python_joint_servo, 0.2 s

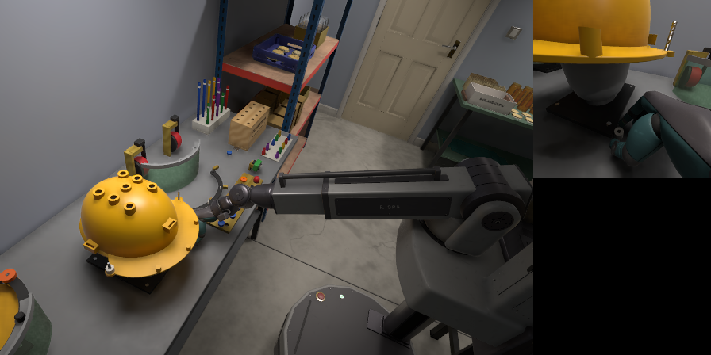R joints -9 66 117 50 -28 -20, 705 213 16, 3 54 -84, 100 5 6, 9, tips 15 28 122, 15 68 123, 6 36 87, -9 32 78, -18 32 71. Torso joints 689. Base. Camera 395 671 782, 18 -74 -65, -91 -38 18
arm.servo_j([-0.157, 1.158, 0.117, 0.869, -0.492, -0.351])
arm.gripper.move(0.009)
arm.move_thumb(0.015, 0.028, 0.122)
arm.move_index(0.015, 0.068, 0.123)
arm.move_middle(0.006, 0.036, 0.087)
arm.move_ring(-0.009, 0.032, 0.078)
arm.move_little(-0.018, 0.032, 0.071)
torso.move(0.689)
base.move(0.000, 0.000, 0.000)

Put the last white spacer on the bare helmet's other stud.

arm.servo_j([-0.157, 1.156, 0.117, 0.871, -0.491, -0.354])
arm.gripper.move(0.010)
arm.move_thumb(0.015, 0.027, 0.122)
arm.move_middle(0.007, 0.037, 0.087)
arm.move_little(-0.018, 0.033, 0.070)
